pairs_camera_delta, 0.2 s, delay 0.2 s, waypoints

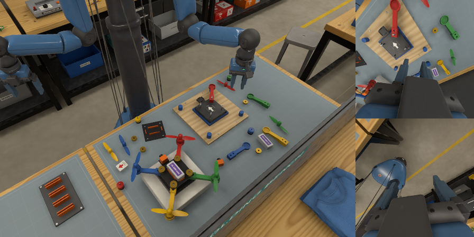R -631 -113 1000, 0 62 78, -99 12 -10, 94. L 258 -146 1030, 0 62 78, 99 12 -10, 33. Base. Camera 1720, 0 -62 -78

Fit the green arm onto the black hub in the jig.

R: position x=-1 y=+0 z=+1 rotation rx=+0.0 ry=+0.0 rz=+0.0 | L: position x=-1 y=-1 z=+0 rotation rx=-0.1 ry=+0.0 rz=+0.0 | base forward=+61 left=+53 turn_left=-1.4
